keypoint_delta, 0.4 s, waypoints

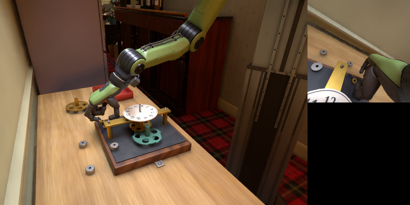R -165 369 596, 0 100 0, -98 0 -21, 17, tips 16 24 106, 17 69 107, 7 44 74, -10 41 66. Base. Camera 430, 0 44 90, 100 -1 0

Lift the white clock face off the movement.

R500468500496500499505500501t501501500i500500500m500500500r500500499 B500500500
